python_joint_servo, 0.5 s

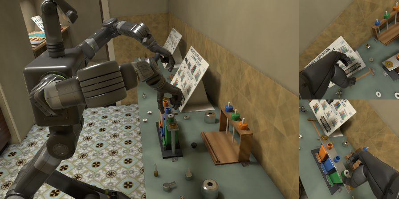R joints 124 46 -116 123 -104 51 -125, 434 -110 1011, -1 0 -100, 87 50 -1, 45, tips 15 17 124, 24 77 125, 6 77 125, -10 40 66, -22 40 58. L joints 124 54 -105 121 76 -75 68, 460 198 1074, 0 0 -100, -100 1 0, 47, tips 15 -16 124, 24 -78 126, 6 -77 126, -10 -40 66, -22 -39 60. Torso joints 279. Base. Camera 315 -964 1470, 5 90 -43, 99 -8 -7
right.servo_j([2.156, 0.805, -2.025, 2.155, -1.814, 0.890, -2.186])
right.gripper.move(0.045)
right.move_thumb(0.015, 0.017, 0.124)
right.move_index(0.024, 0.077, 0.125)
right.move_middle(0.006, 0.077, 0.125)
right.move_ring(-0.010, 0.040, 0.066)
right.move_little(-0.022, 0.040, 0.058)
left.servo_j([2.162, 0.947, -1.829, 2.104, 1.335, -1.305, 1.189])
left.gripper.move(0.047)
left.move_thumb(0.015, -0.016, 0.124)
left.move_index(0.024, -0.078, 0.126)
left.move_middle(0.006, -0.077, 0.126)
left.move_ring(-0.010, -0.040, 0.066)
left.move_little(-0.022, -0.039, 0.060)
torso.move(0.279)
base.move(0.000, 0.000, 0.000)

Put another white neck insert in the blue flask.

right.servo_j([2.162, 0.510, -1.930, 2.189, -1.870, 0.984, -1.829])
right.gripper.move(0.046)
right.move_thumb(0.015, 0.016, 0.124)
right.move_index(0.024, 0.078, 0.125)
right.move_little(-0.021, 0.039, 0.060)
left.move_ring(-0.010, -0.041, 0.065)
left.move_little(-0.021, -0.039, 0.059)
